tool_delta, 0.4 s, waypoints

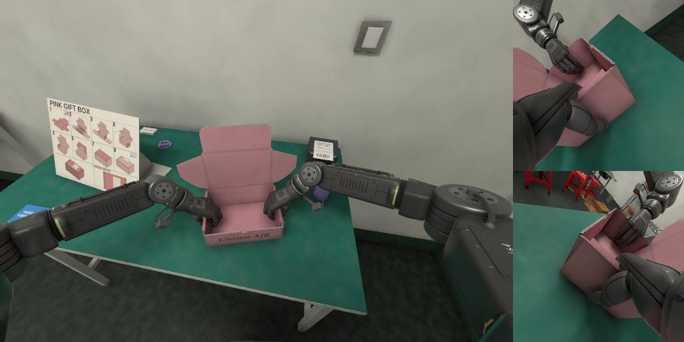R 66 574 357, 1 100 0, -99 1 -13, 10, tips 13 28 104, 18 50 105, 3 51 104, -11 51 101, -23 50 91. L -152 574 329, -1 100 0, -99 -1 -12, 13, tips 13 -30 104, 18 -54 105, 3 -57 104, -10 -57 102, -24 -53 92. Base. Camera 602, 0 71 70, 100 0 0

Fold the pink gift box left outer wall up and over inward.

R499498456499500500520t500489500i500512499m500511500r500511500l500512500 L499500456501501500520t500512500i500490500m500493501r500494500l500490500 B500500500
